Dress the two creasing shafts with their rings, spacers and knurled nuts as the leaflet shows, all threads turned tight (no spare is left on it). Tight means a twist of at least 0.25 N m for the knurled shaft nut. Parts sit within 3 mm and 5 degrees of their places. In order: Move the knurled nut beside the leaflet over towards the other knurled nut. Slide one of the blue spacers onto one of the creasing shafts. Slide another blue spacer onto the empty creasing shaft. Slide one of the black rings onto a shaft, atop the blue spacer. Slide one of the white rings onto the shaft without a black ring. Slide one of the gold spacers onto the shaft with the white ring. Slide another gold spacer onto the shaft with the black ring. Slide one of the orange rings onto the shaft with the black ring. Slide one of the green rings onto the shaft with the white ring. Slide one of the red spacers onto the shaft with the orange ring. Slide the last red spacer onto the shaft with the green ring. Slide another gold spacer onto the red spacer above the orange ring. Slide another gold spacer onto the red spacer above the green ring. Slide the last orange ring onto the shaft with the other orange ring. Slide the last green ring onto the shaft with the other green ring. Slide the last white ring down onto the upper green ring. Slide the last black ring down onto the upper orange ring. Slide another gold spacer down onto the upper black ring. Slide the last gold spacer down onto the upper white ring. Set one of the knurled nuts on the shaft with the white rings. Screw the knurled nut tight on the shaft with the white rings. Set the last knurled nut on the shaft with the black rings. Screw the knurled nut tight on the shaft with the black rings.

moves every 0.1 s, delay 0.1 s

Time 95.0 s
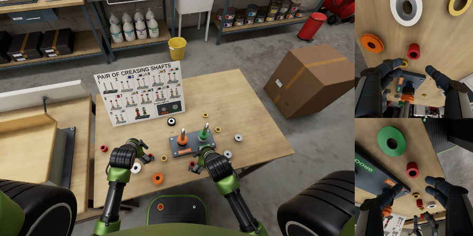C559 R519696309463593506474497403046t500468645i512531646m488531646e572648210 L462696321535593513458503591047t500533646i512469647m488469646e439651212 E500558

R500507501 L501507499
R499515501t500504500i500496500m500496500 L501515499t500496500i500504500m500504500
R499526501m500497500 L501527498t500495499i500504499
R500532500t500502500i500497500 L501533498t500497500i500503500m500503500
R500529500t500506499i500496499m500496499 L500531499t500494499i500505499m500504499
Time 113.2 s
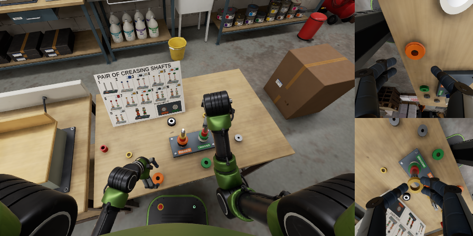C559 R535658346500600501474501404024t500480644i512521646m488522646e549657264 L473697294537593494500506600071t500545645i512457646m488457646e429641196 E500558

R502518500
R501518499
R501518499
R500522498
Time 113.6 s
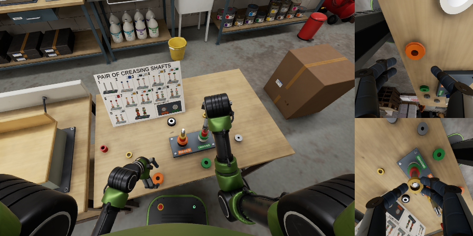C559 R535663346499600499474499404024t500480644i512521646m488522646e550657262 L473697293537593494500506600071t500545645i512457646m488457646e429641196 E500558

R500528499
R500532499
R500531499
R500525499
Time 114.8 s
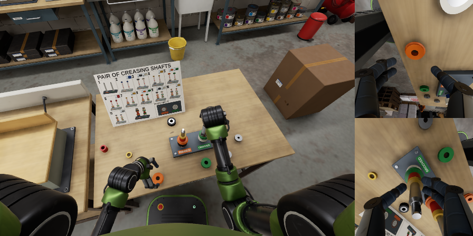C559 R535680346498600499474499404032t500476644i512524646m488525646e553658253 L473697294537593494500506600071t500545645i512457646m488457646e429641196 E500558

Ri500504501
Rt500498501
hold
Rt500499500
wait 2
R505494498
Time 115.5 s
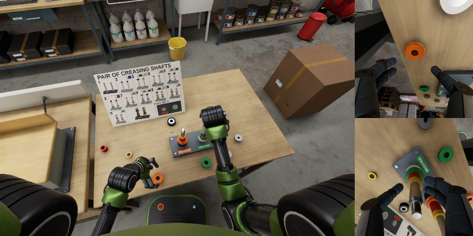C559 R535680346498600499474499404044t500469646i512530647m488530646e553658253 L473697294537593494500506600071t500545645i512457646m488457646e429641196 E500558

R512489495500500501500t500496500i500504500m500504501
R523485486500501503500t500488500i500512500m500512501
R531489475501503506500m500511500
R531504462502505510500
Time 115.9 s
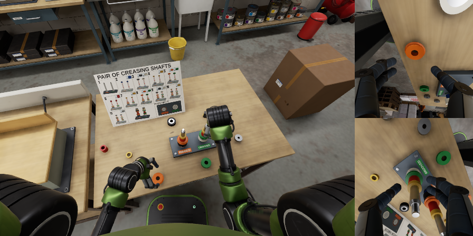C559 R540676344497600499473498404057t500462646i512537647m488537647e553658252 L473697293537593494500506600071t500545645i512457646m488457646e429641196 E500558

R525522453503507513500
R511535448503508516500
R497540449503508517500
R485540452503508517500
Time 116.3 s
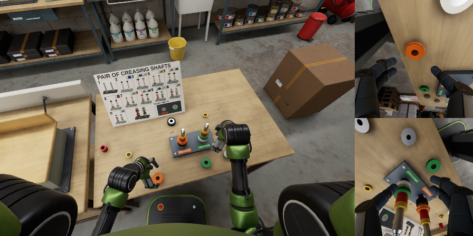C559 R546683329481598503466496406067t500457645i512541647m488541646e555657232 L473697294537593494500506600071t500545645i512457646m488457646e429641196 E500558

R479538456503508517500
R480530466503507514500
R485521476502505510500
R491511488
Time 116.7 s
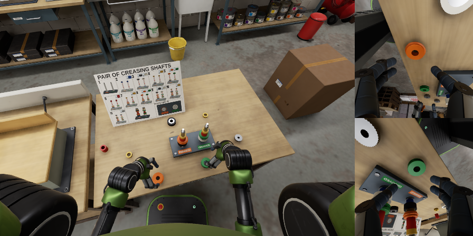C559 R540695315464593509459493409067t500457645i512542647m488541646e555650210 L473697294537593494500506600071t500545645i512457646m488457646e429641197 E500558

R496505495 L500500500
R499501499500500501500
R500500500
hold
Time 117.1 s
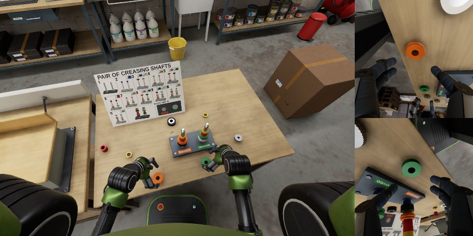C559 R538697313461591510458492410067t500457645i512542647m488541646e556647205 L473697294537593494500506600071t500545645i512457646m488457646e429641197 E500558

R500501500 L500501500
R500507500 L500507500
R501515501t500504500i500496500m500496500 L501515500t500497500i500503500m500503500
R501526501t500503500i500498500m500497500 L501526500t500496500
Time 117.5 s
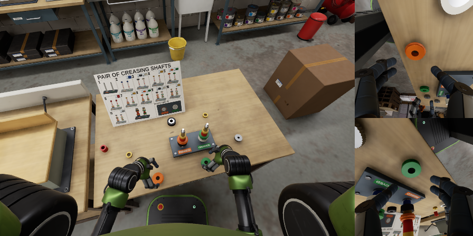C559 R538698313461591510458492410067t500457645i512542647m488541646e555648205 L473698294537593494500506600071t500545645i512457646m488457646e429641197 E500558

R501533501501500500500t500503500i500497500m500497500 L501532500501500500500t500497500i500503500
R500530500t500503500i500497500m500497500 L500530500t500496500i500503500m500503500
R500522500t500507499i500494499m500494500 L500522500i500503500m500503500
R500512500t500507500i500493500m500493500 L500513500t500489500i500511500m500511500
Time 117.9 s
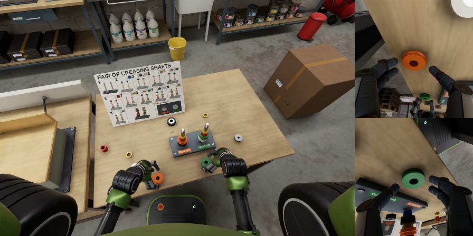C559 R538708313461591510458492410059t500462645i512538647m488537646e555648206 L473708293537593495500506600063t500540645i512460647m488460646e428641197 E500558

R500507500t500501500i500499500m500499500 Lt500488500i500512500m500512500
Rt500504500i500496500m500496500 Lt500499500i500501500m500501500
Rt500509498i500493499m500493499 L500501500t500498499i500502499m500501500
Rt500512498i500491499m500491499 Lt500497499i500504499
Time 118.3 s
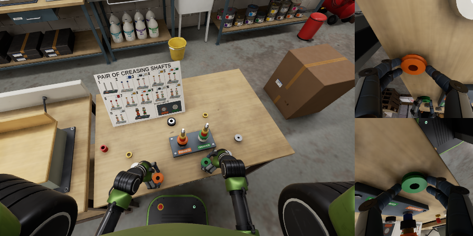C559 R538711313461591511458492410049t500467645i512533647m488532646e555648206 L473710294537593495500505600049t500533645i512466647m488468646e428642198 E500558

Ri500491498 Lt500495499i500506499m500504499
Rt500511498i500489498m500493499 Lt500495500m500503500
Lm500503500
L500500500i500506500
R500499500
R500493500 L500500500
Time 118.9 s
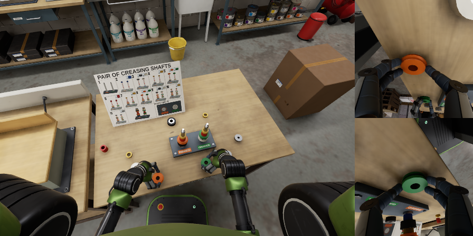C559 R538711313461591511458492410045t500469645i512533647m488529646e555648206 L473711294537593495500505600046t500531645i512467646m488470646e428642198 E500558

R500485500 L500499500
R500469503500499500500
R500455507500498500500 L500499500t500494499i500507499m500502500
R499443513500496500500 L500499500
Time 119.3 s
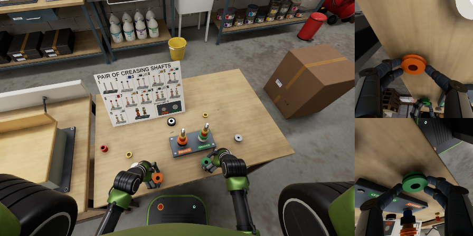C559 R538706313461591510458492410044t500470645i512533647m488528646e555648205 L473710294537593495500506600045t500531645i512467647m488471646e428642198 E500558

R499439516500494500500 L500499500
R498437519500493500500 L500499500t500493499i500508499m500503500
R499438520500493500500 L500498500
R498438522500493500500 Lt500491498i500510498m500504499
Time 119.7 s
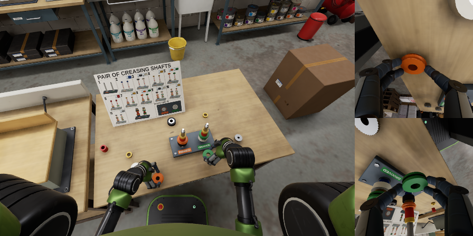C559 R538687318460591509463493407044t500470645i512533647m488528646e554651212 L473710294537593495500506600043t500530645i512467647m488473646e428642198 E500558

R498439525499492500500 L500496500t500491498i500512498m500505499
R497443531499491500500 L501491500t500490498i500513498
R497449538499491500500 L501483501
R497463546500491500500 L504470506
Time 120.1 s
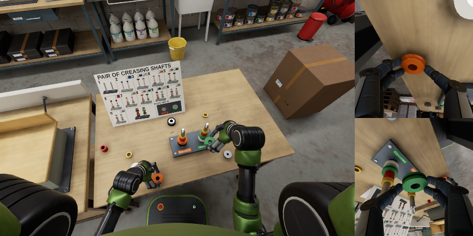C559 R537666326460591505472493404044t500470645i512533647m488528646e554657232 L473709294537593495500505600041t500529645i512468647m488473646e428641198 E500558

R497476549500492500500 L508457511
R497490542500494501500 L513448518
R497498530500496501500 L517444523
R499502516 L519444526
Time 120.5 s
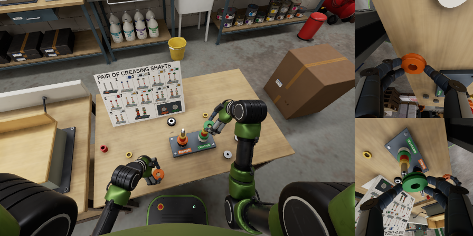C559 R536656341460591500481492402044t500470645i512533647m488528646e554658257 L475696297537593495500505600041t500529645i512468647m488473646e427643200 E500558

L520444527
R500500501 L521445528
L523447531
L526452535
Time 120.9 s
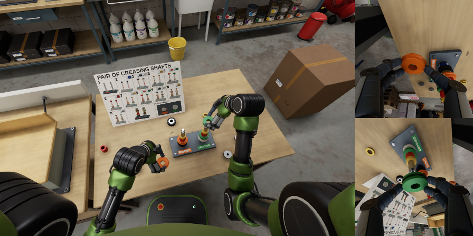C559 R536656346459591500483492402044t500470645i512533647m488528646e554657261 L482677306537593495500505600041t500529645i512468647m488473646e430651215 E500558

Ri500487497m500497499 L528457540
L531464544
L533470546
R500499498 L534478547
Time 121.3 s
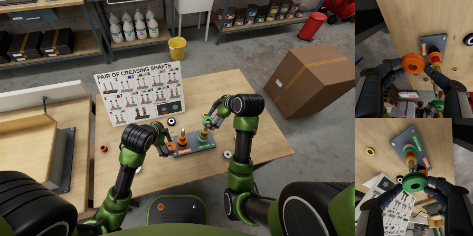C559 R536657346459591500483492402044t500470645i512533647m488528646e554657261 L491662319537593495500506600041t500529645i512468647m488473646e440658240 E500558

L532485545
L526492536
L518496525
L509498513
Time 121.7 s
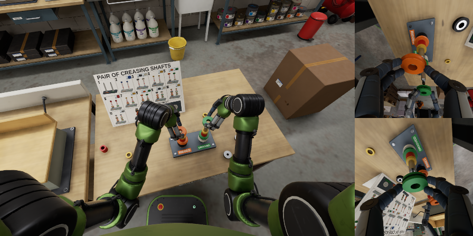C559 R536657346459591500483492402044t500470645i512533647m488528646e554657260 L502656335537593494500506600041t500529645i512468647m488473646e450657260 E500558

hold
hold
hold
hold
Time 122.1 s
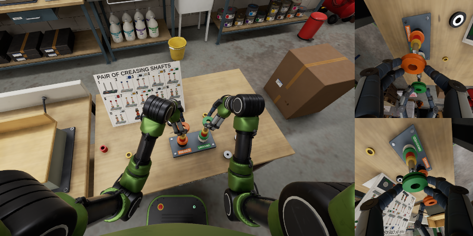C559 R536656345459591500483492402044t500470645i512533647m488528646e554657260 L505656338537593495500506600041t500529645i512468647m488473646e452656264 E500558

hold
R500504499500500501500 L500504499
R500508499499500503500 L501510499499500499500
R501513499499500505500 L501515499498500499500
R501515500499500505500 L501517500
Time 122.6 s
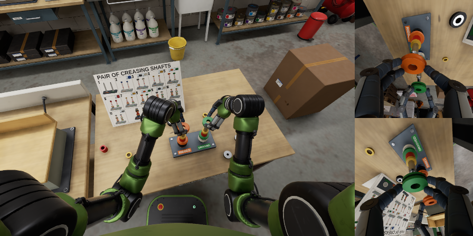C559 R536658345458591500483492402044t500470645i512533647m488528646e554657259 L505657338537593494500506600041t500529645i512468647m488473646e451657263 E500558

R500517500 L500517500
R500517500 L500517499
R500519499 L500519499
R500521499 L500521499
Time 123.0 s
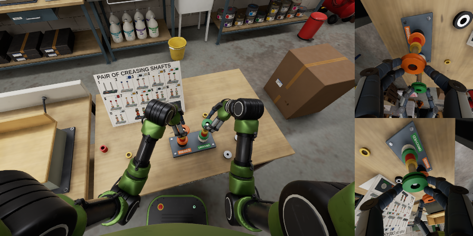C559 R536663346454589499483490402044t500470645i512533647m488528646e554658256 L505664339538592493500508600041t500529645i512468647m488473646e450657260 E500558

R500525499 L500525499i500514497m500506498
R500526499 L500526499
R500522499 L500521499
R500515499t500507499i500490498m500497500 L500515499t500492498i500510498m500504499
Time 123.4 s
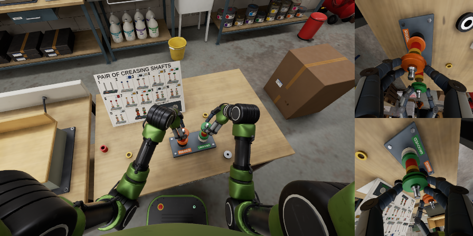C559 R536672346454589498483490402044t500470645i512533647m488528646e554658252 L505671339538592493500508600041t500529645i512468647m488473646e448658257 E500558

R500508499t500502500i500497500m500499500 L501508499t500497500i500503500m500501500
R500503499t500499500i500501500m500501500 Lt500501500i500499500m500499500
Rt500498500i500502500m500503500 Lt500502500i500498500m500498500
Rt500497500i500503500m500504500 Lt500503500i500497500m500496500
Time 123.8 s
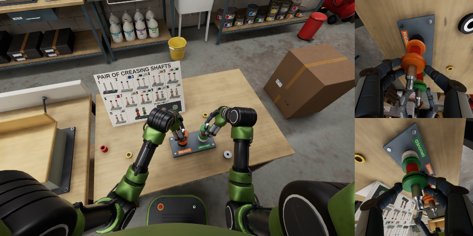C559 R536676346454589499483490402045t500469645i512534647m488528646e554658250 L505675339538592493500507600043t500530645i512467647m488473646e447658255 E500558

Rt500496500i500504500m500505500 L500501499t500504500i500496500m500495500
Rt500492500i500507500m500511501 Lt500513500i500488500m500484501
Ri500504499m500512500 Lt500515500i500488500
Rm500507500 Lt500509500i500494500m500491500
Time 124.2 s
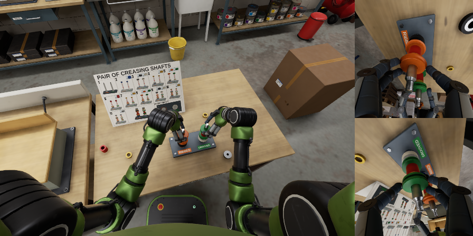C559 R536676346454589499483490402055t500464645i512539647m488534646e554658250 L505676339538592493500508600055t500536646i512461647m488467646e447658255 E500558

Rm500502500 Lt500502500i500501500
hold
hold
Lt500499500
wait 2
R505495498 L494495499
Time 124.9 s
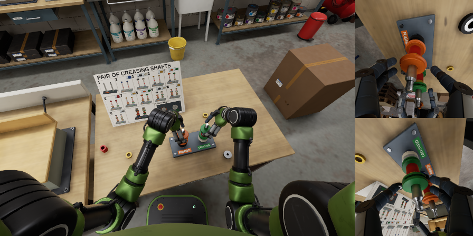C559 R536676346454589499483490402064t500459645i512540646m488540646e554658250 L505676339538592493500507600069t500544646i512457647m488458646e447658255 E500558

R511490496t500498500i500501500m500501500 L486489498i500500499
R523484492 L471480498t500496500i500503499m500503500
R531481487500502500500 L458474497500498500500t500499500i500501500m500501500
R532488483500508499500 L446473496500495500500i500501500
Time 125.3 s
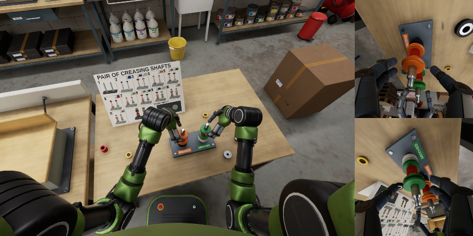C559 R541673344454589499483490402066t500458645i512541646m488541646e554658250 L500671339538592493500507600066t500542646i512458646m488459646e447658255 E500558

R526498480501515497500 L439476494500491501500
R517510478501519496500 L435480492500488501500
R511517477501521495500 L434482492501486501500
R502521477501521495500 L433483492501486501500
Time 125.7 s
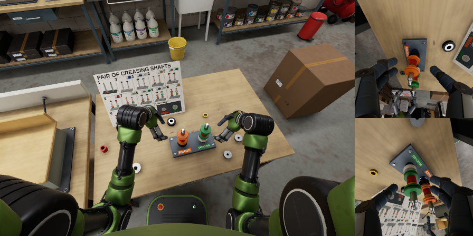C559 R549672338457590507467491406066t500458645i512541646m488541646e553658243 L479663337538592498489507599067t500543646i512458647m488459646e444658251 E500558

R495522479501521495500 L433484493501486501500
R489520482502521496500 L433484493501486501500
R486518485502521496500 L433484493501486502500
R484517486502520496500 L433484493501486502500
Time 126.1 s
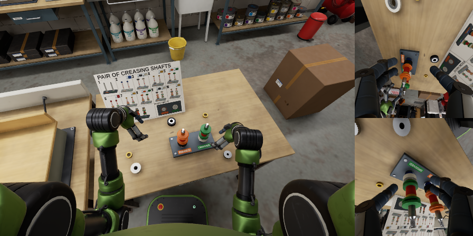C559 R548680332465592518444495417066t500458645i512541646m488541646e552656228 L456658335538592505473505596067t500543646i512458647m488459646e444658247 E500558

R483516487501518496500 L434483493500487502500
R486513490501515497500 L434484493500486501500
R489508494501511498500 L433483493501486502500
R494504496 L433484493501486502500
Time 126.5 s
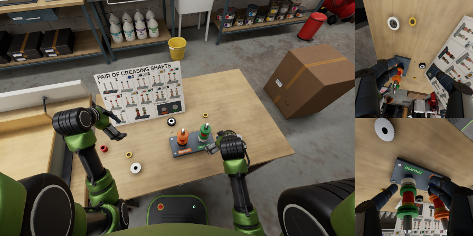C559 R543685329473593526428499431066t500458645i512541646m488541646e558653219 L434652333536593512458504591067t500543646i512458647m488459646e443658250 E500558

R497501498 L433484493501486502500
L433484493500486501500
L433483493501486501500
L433483493501486501500
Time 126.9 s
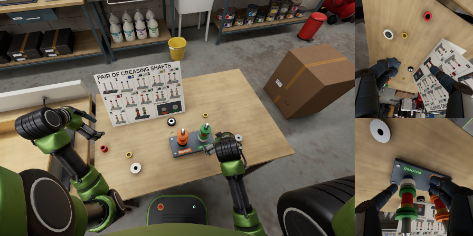C559 R542686328475593527425499433066t500458645i512541646m488541646e560653219 L411647331532593519444503583067t500543646i512458647m488459646e438658257 E500558

L434483493501487502500
R500500499 L436484492500487502500
L440485493500488502500
L452488494500490501500
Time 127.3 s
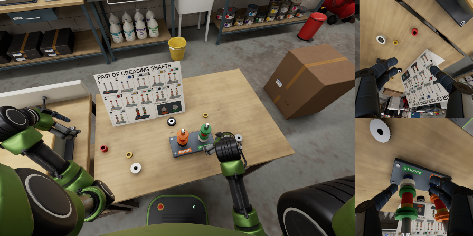C559 R542686328475593527426499433066t500458645i512541646m488541646e560653219 L388641329528593524431502573067t500543646i512458647m488459646e427655264 E500558

L466491496501493501500
L482495497
L493497498500498501500
hold
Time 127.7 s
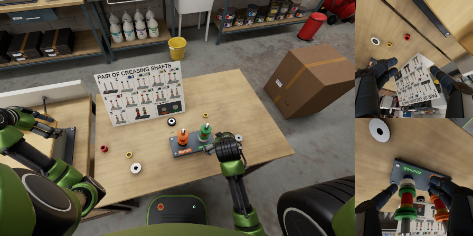C559 R542686328475593527426499433066t500458645i512541646m488541646e561653219 L377639328526593527426501567067t500543646i512458647m488459646e420653267 E500558

hold
hold
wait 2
L502499498
hold
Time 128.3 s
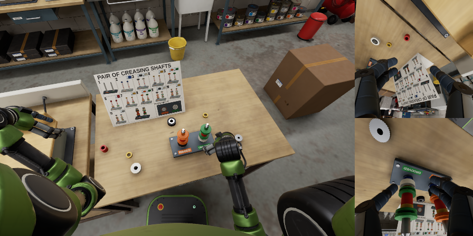C559 R542686328475593527426499433066t500458645i512541646m488541646e561653219 L377639328525593527426501567067t500543646i512458647m488459646e419653268 E500558

hold
hold
hold
B499497502
B496487510
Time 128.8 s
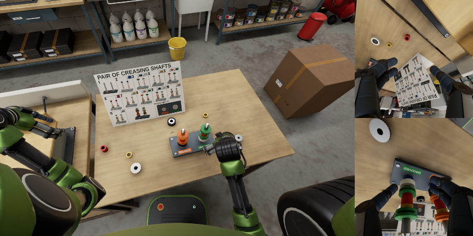C559 R542686328475593527426499433066t500458645i512541646m488541646e561653219 L377639328525593527426501567067t500543646i512458647m488459646e419653267 E500558

B493473520
B489459530
B486449537
B484442542
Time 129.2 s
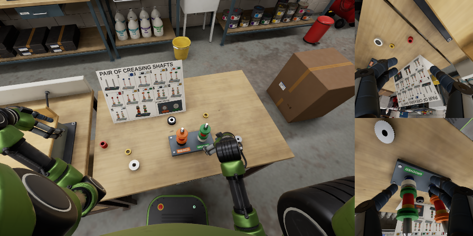C559 R544686328475593527425500433066t500458645i512541646m488541646e563653217 L378639328525593527426501567067t500543646i512458647m488459646e423653266 E500558

B485439545
B485440544
B486446541
B488455534
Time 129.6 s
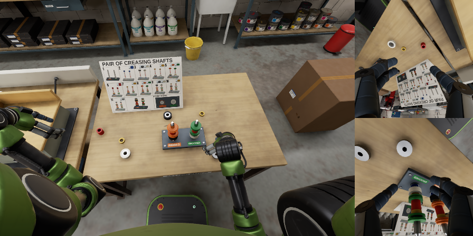C559 R542686329475593528426499433066t500458645i512541646m488541646e560653220 L377638328525593527426500567067t500543646i512458647m488459646e419653268 E500558

B492467525
B495481514
hold
hold
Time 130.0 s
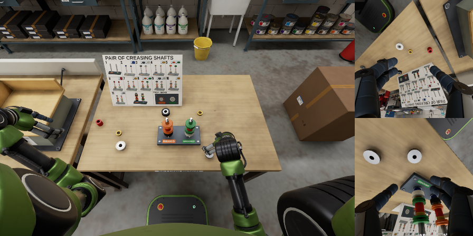C559 R541686329474593528426499433066t500458645i512541646m488541646e558653220 L376638328524593527425500567067t500543646i512458647m488459646e417653268 E500558

hold
hold
hold
hold
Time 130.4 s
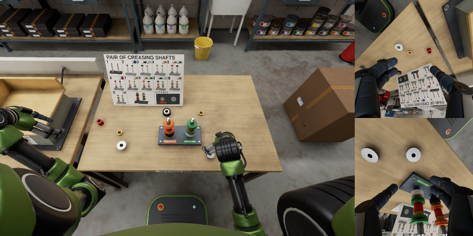C559 R543686328475593527426500433066t500458645i512541646m488541646e562653218 L377639328525593527426501567067t500543646i512458647m488459646e421653267 E500558

R495500498500499500500
R483501498500497500500
R466502497500494499500
R452504495500491499500
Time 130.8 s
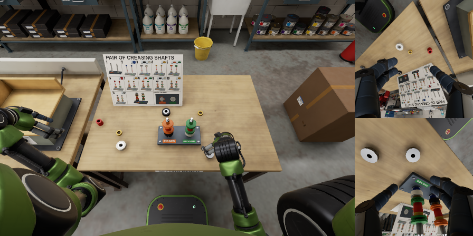C559 R540686328474593527426499432066t500458645i512541646m488541646e561653219 L377639328525593527426501567067t500543646i512458647m488459646e419653268 E500558

R441505494499489499500
R436506493499488500500
R434505493499488500500
R433506493499488500500
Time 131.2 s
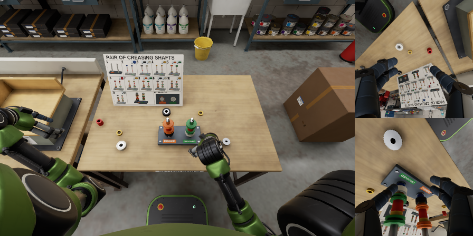C559 R522688327473593524434500425066t500458645i512541646m488541646e566655227 L377639328525593527426501567067t500543646i512458647m488459646e420653267 E500558

R432506494499488500500
R432505496499488500500
R432505498499488500500
R433505500499488499500
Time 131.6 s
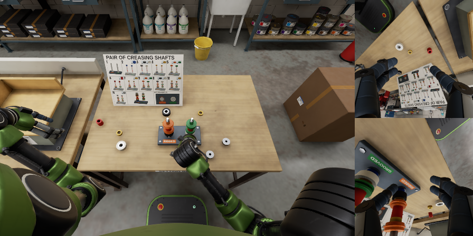C559 R498690325471594519446500416066t500458645i512541646m488541646e563657239 L377639328525593527426501567067t500543646i512458647m488459646e420653267 E500558

R433506503499487499500
R433505505499487500500
R434505508499487500500
R434505510499488500500
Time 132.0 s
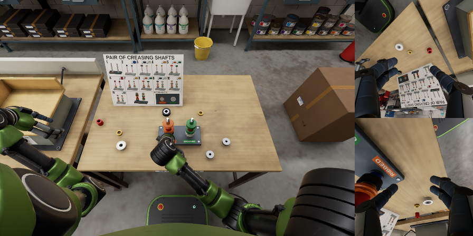C559 R475692326470595514458500409066t500458645i512541646m488541646e551658250 L377639328525593527426501567067t500543646i512458647m488459646e420653267 E500558

R435505512499488500500
R435505513499488500500
R435504514499488500500
R435504515499488499500
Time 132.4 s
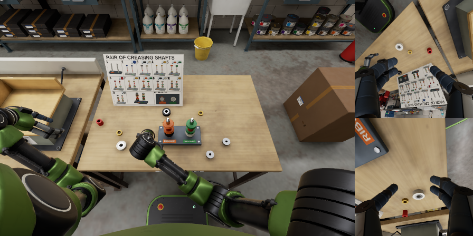C559 R452694329470595508472499404066t500458645i512541646m488541646e535655261 L377639328525593527426501567067t500543646i512458647m488459646e420653267 E500558

R437504515500488499500
R441504514500489500500
R454503511500492500500
R468501508500494500500
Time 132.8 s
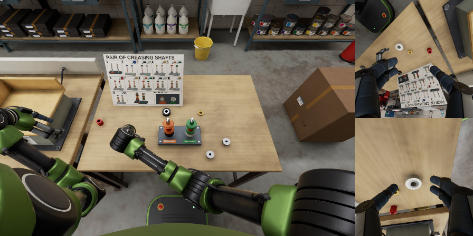C559 R430696335470595503486498401066t500458645i512541646m488541646e518648270 L377639328525593527426501567067t500543646i512458647m488459646e420653267 E500558

R484500503
R494500501
hold
R501499499500500501500
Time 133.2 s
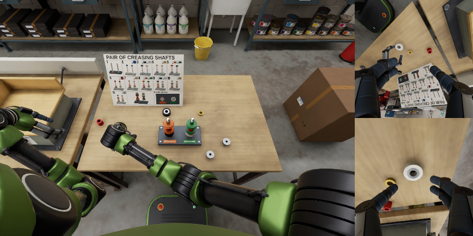C559 R422697337471596501491498400066t500458645i512541646m488541646e511643274 L377639328525593527426501567067t500543646i512458647m488459646e420653267 E500558

R501499499
hold
R501501499
R500507500
